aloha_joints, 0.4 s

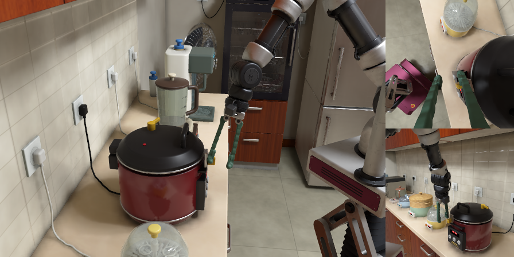R joints -33 34 35 119 -19 18 -67, 231 466 211, -9 32 -94, 57 79 21, 40. Torso joints 319. Camera -568 985 760, 80 -42 -43, -46 -89 2
[-0.584, 0.586, 0.614, 2.085, -0.333, 0.321, -1.167, 0.42, 0.319]

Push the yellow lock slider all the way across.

[-0.534, 0.627, 0.607, 2.090, -0.355, 0.294, -1.209, 0.42, 0.319]
